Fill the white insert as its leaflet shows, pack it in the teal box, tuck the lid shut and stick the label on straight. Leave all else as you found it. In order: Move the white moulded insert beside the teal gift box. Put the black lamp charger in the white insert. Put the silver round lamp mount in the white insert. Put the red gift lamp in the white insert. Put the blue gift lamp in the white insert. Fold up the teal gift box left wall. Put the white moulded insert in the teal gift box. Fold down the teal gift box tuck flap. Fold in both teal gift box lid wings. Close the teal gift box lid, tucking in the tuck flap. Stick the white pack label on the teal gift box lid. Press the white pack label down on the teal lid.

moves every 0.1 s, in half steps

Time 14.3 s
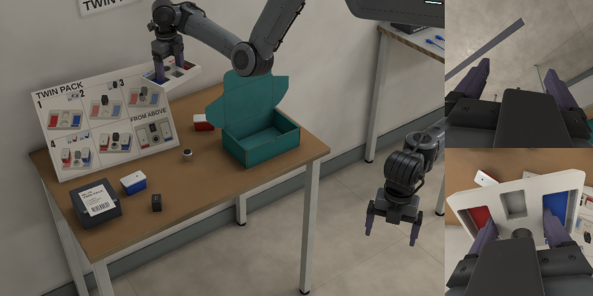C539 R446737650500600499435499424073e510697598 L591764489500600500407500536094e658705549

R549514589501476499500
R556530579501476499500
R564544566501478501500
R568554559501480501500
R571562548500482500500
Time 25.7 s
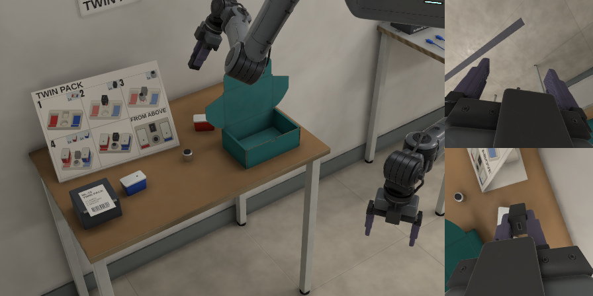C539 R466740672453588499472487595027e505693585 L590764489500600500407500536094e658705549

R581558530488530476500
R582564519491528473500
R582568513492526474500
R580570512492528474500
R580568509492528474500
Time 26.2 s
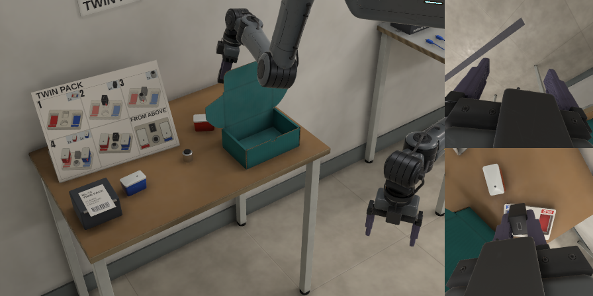C539 R489759677477597500497500600027e527703590 L591764489500600500407500536094e658705549

R580568509495528474500
R578566509498526474500
R576564507499526476500
R562550507499522482500
R544534505499514487500
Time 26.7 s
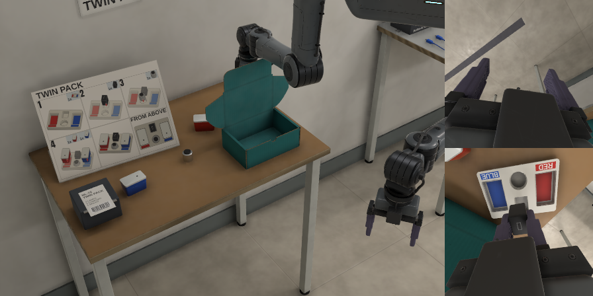C539 R508775679497600501521500598027e545706597 L591764489500600500407500536094e658705549

R523518503500508492500
hold
R514512489
hold
hold
R513508490
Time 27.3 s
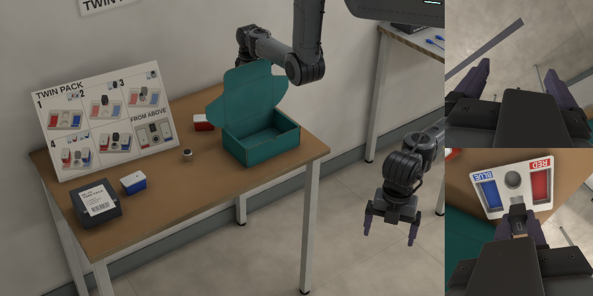C539 R509776681499600502523499597027e548706599 L590764489500600500407500536094e658705549

R507502496
R500492508496502498500
R488480522497504500500
R477466533500508500500
R477456536500510500500
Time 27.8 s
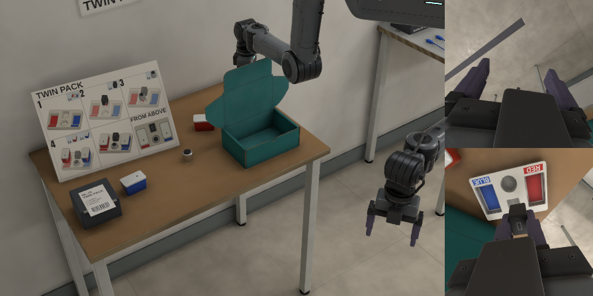C539 R506772685500600500526500596027e545706604 L591764489500600500407500536094e658706549

R489466529500510500500
R497488517e497496525
R491508505500498500500e501496524
R486518500500492500500e502496526
R485524495499490501500e505496526
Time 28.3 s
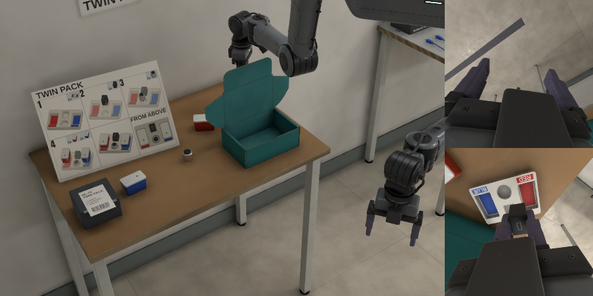C539 R503769689501600500528499596027e544705611 L591764489500600500407500536094e658705549

R489526494499488501500e512494530
R497526494500488500500e522492537
R503526497500488500500e533488552
R507526502499488501500e542482567
R507522504499490501500e546472577
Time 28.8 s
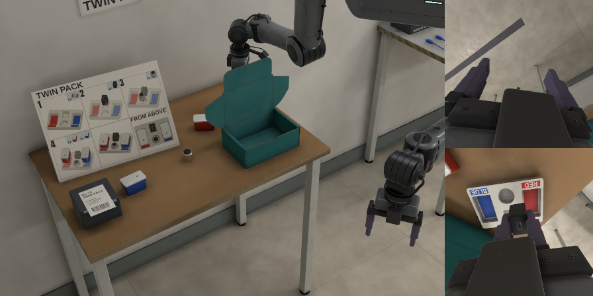C539 R502777688500600501517499599027e551701624 L591764489500600500407500536094e658705549

R507520504499494501500e542466576
R503516503499496501500e535464571
R501514501e530464566
R500512500500498500500e523464558
R500510497e517462553
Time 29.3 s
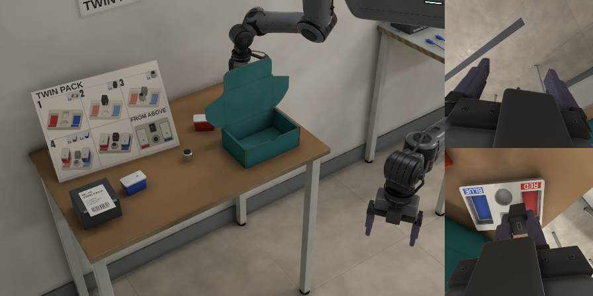C539 R503781689500600501513499599027e560692643 L591764489500600500407500536094e658705549

R503506494499500501500e516462548
R504504493499502501500e516464543
R506502489e513468537
R507500485500504500500e515468533
R513498482500506500500e518470527
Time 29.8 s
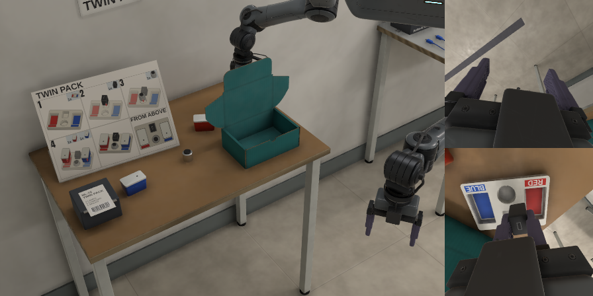C539 R504782686500600500515499599027e565682654 L591764489500600500407500536094e658705549

R517496478500506500500e524472522
R520494475499508501500e527476516
R522492476499510501500e528480509
R519490482500508500500e521486505
R513492488e514490503
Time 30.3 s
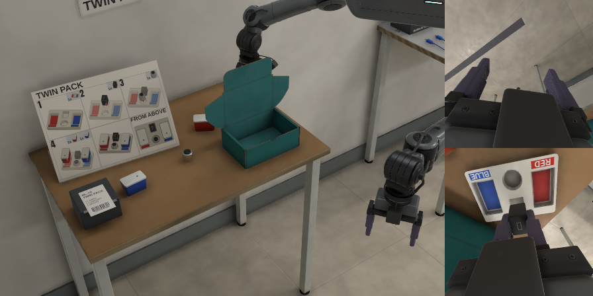C539 R510780680500600500522500597027e572676658 L591764489500600500407500536094e658705549

R506496492500502500500
hold
hold
hold
hold
R501518501
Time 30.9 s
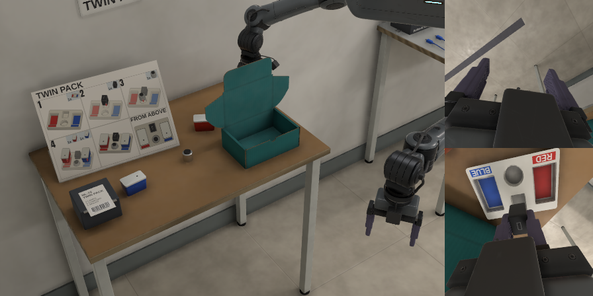C539 R510780679500600500523500597027e573675658 L591764489500600500407500536094e658705549

R501536501
R500542500
R500540500
R500534500500500500500
R500528500
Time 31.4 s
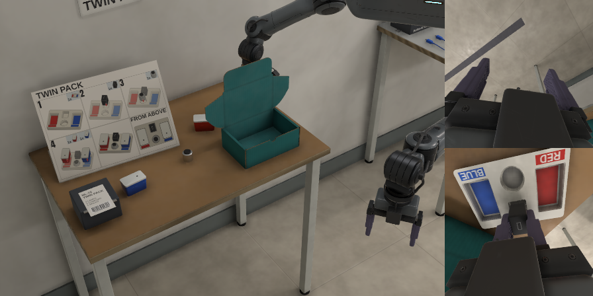C539 R511791679500600500523500597027e569679656 L591764489500600500407500536094e658705549

R499522501
R500520500500500500519
R501514499
hold
hold
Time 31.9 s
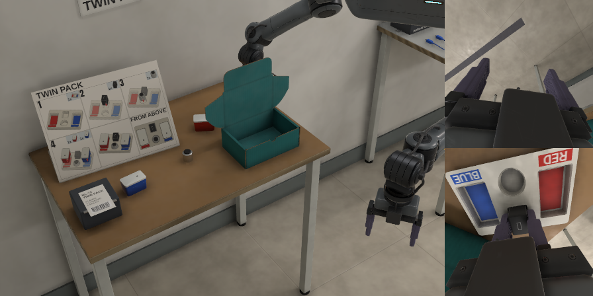C539 R511795679500600500523500597036e566680655 L591764489500600500407500536094e658705549

hold
hold
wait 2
R500478500
R499454501
R499436501500498500500
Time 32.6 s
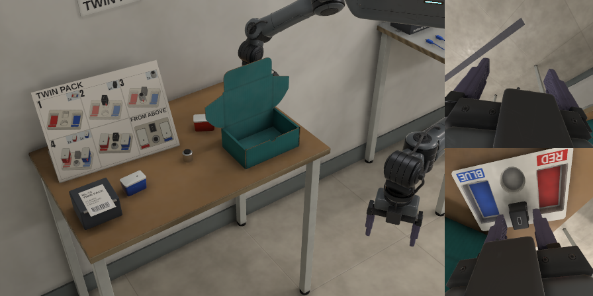C539 R511790679500600500523500597046e569679656 L591764489500600500407500536094e658705549

R493428501500490500516
R477436500500468500500
R460446499500446500500
R451456495499434499500e468486522
R449464493499428499500e463494516
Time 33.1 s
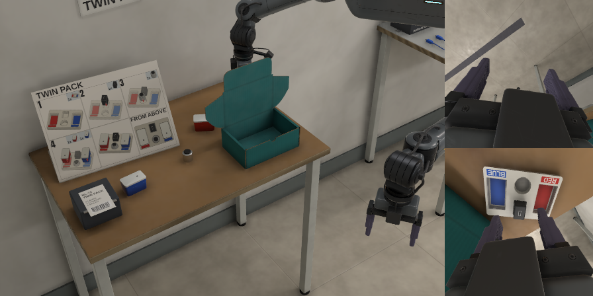C539 R503773679500600500486500599062e568672663 L591764489500600500407500536094e658705549

R449470488499426499500e460486525
R449470488500426500500
R451472486500426500500
R452476482500428500500e456478520
R452480479499428501500e459496506
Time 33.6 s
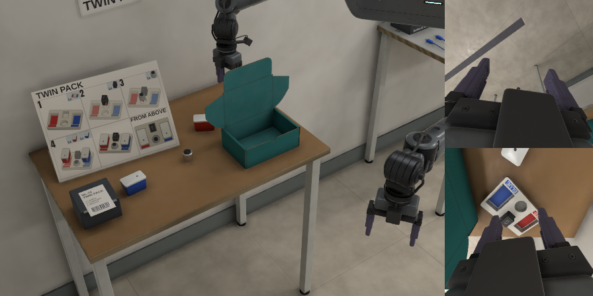C539 R489765675500600500424500565062e556666669 L591764489500600500407500536094e658705549

R455482476497426500500e460498505
R457484475500426500500
R455486474500426500500
R458488471500426500500
R461490468500428500500e456486506
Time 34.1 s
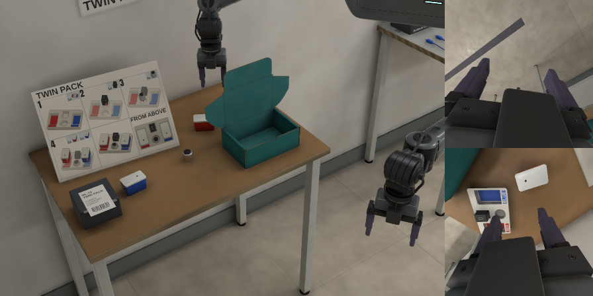C539 R477761667500600499400500499062e544662672 L591764489500600500407500536094e658705549

R462494467500428500500e463506494
R463496464500426500500e463506494
R464498462500426500500
R467500463499426501500
R468504461499426501500e463502491
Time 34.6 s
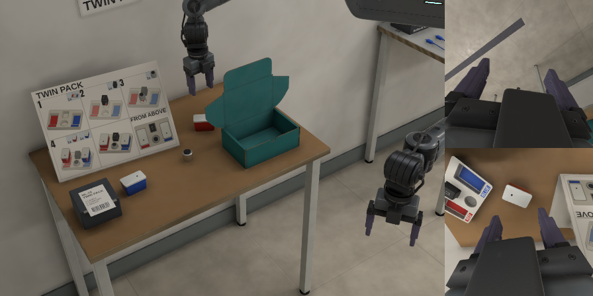C539 R467760657500600499426500433062e532661672 L591764489500600500407500536094e658706549

R471506458500428500500e466512485
R473510454500428500500e461502488
R474510456500426500500e461496491
R478512454500426500500e468510484
R480516453499426501500e469512482
